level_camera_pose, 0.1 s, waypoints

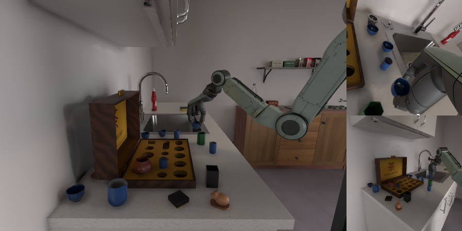R 120 253 917, 0 100 0, -69 0 73, 25, tips 20 26 149, 19 87 150, 8 53 76, -14 51 68. Base. Camera 354, 0 23 97, 100 0 0
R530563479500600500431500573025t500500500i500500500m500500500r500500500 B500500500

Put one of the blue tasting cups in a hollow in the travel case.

R524559464500600500431500573010t500513498i501487498
